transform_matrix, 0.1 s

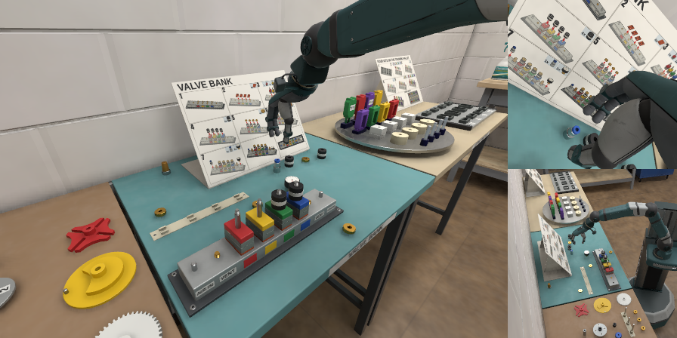R 214 -617 143, 0 0 -100, 22 -98 0, 43, tips 16 18 125, 24 76 126, 6 76 125. Base. Camera 399 -56 360, -17 -86 -47, -98 21 -2
matrix: 0.975 0.221 -0.002 0.214 0.221 -0.975 0.002 -0.617 -0.002 -0.003 -1.000 0.143; gripper: 0.043; thumb: 0.016 0.018 0.125; index: 0.024 0.076 0.126; middle: 0.006 0.076 0.125
base: 0.000 0.000 0.000

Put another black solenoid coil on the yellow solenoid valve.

matrix: 0.985 0.170 -0.006 0.182 0.170 -0.985 -0.006 -0.663 -0.007 0.005 -1.000 0.135; thumb: 0.015 0.017 0.124
